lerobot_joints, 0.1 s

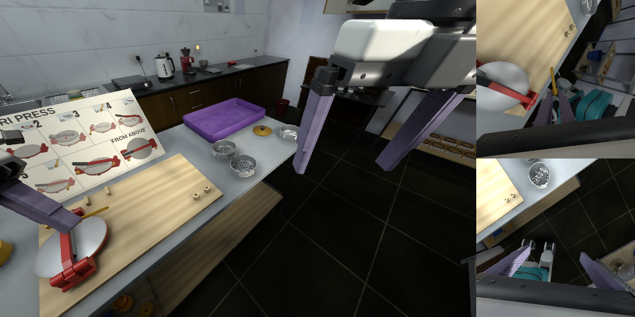R joints 143 44 -104 112 -47 99 -113, 328 -177 314, 0 0 -100, 0 -100 0, 128. L joints 81 87 -76 100 133 -98 17, 329 338 162, -21 -63 -74, 6 -77 64, 15. Torso joints 353. Base. Camera 154 -4 480, 75 -4 -66, -5 -100 0
{"right_j1.pos": 142.9, "right_j2.pos": 43.8, "right_j3.pos": -103.9, "right_j4.pos": 111.6, "right_j5.pos": -46.5, "right_j6.pos": 98.6, "right_j7.pos": -113.4, "right_grip.pos": 100, "left_j1.pos": 81.3, "left_j2.pos": 86.7, "left_j3.pos": -75.9, "left_j4.pos": 99.7, "left_j5.pos": 132.6, "left_j6.pos": -97.5, "left_j7.pos": 17.0, "left_grip.pos": 11, "t1.pos": 353.2, "forward.pos": 0.0, "left.pos": 0.0, "turn_left.pos": 0.0}

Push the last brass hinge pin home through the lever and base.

{"right_j1.pos": 142.9, "right_j2.pos": 43.8, "right_j3.pos": -103.9, "right_j4.pos": 111.6, "right_j5.pos": -46.6, "right_j6.pos": 98.6, "right_j7.pos": -113.4, "right_grip.pos": 100, "left_j1.pos": 80.2, "left_j2.pos": 94.0, "left_j3.pos": -75.8, "left_j4.pos": 105.3, "left_j5.pos": 131.1, "left_j6.pos": -95.7, "left_j7.pos": 6.0, "left_grip.pos": 0, "t1.pos": 353.2, "forward.pos": -0.1, "left.pos": 0.0, "turn_left.pos": 0.0}
